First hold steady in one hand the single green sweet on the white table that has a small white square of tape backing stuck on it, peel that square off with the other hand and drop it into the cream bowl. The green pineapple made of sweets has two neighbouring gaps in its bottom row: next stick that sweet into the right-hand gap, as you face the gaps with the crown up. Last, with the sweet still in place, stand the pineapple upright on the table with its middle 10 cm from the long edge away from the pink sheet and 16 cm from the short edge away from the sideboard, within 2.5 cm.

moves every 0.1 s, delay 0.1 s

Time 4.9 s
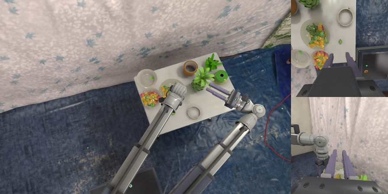C570 R576762359415501552552500585018e611760308 L541823353500600500532500405040e527760331

R499523499e501522500 L499527499e500522501
R499522500e501522501 L500526500e501522501
R499522500e501522501 L500527500e501522501
R499522500e501522501 L499527500e501522501
R499523499e501522501 L499527500e500522501
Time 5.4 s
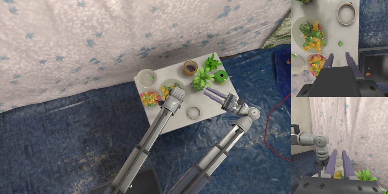C570 R576774358415501552552500585018e611773308 L541836353500600500532500405040e527773331

R500522499e501522501 L499527500e501522501
R500522500e501522501 L500527500e501522501
R499521500e501522501 L500525500e501522501
R499517500e500522501 L500521500e501522501
R499510500e501515501 L499514499e500515501
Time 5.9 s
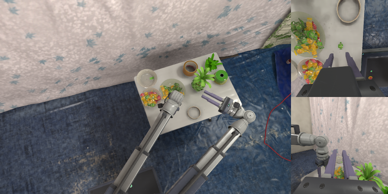C570 R576786358415501552552500585018e611785308 L541848353500600500532500405040e527785331

R499503500
R499498499
hold
L500499500
hold
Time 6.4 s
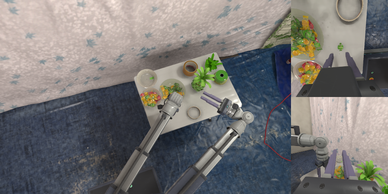C570 R576789358415500552552500585018e611789308 L541852353500600500532500405040e527789331

hold
L503499499
L507499498499500500500
L506499498
hold
hold
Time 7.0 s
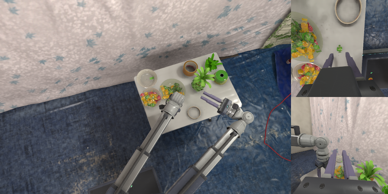C570 R576789358415500552552500585018e611789308 L543852352500600499532500405040e529789331

hold
R499503500e501505501 L500503500e501505500
R499510500e501512501 L500511500e501512500
R500518500e501519501 L500518500e500519500
R500520500e501521501 L500521500e500521500
R499517500e501519501 L499518500e500519500
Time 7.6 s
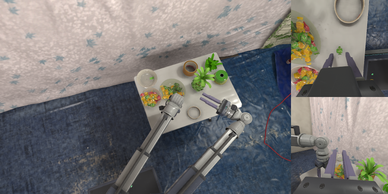C570 R576795358415500552552500585018e611794308 L543858352500600499532499405040e529794331

R499510499e500512500 L499511500e500512500
hold
hold
hold
hold
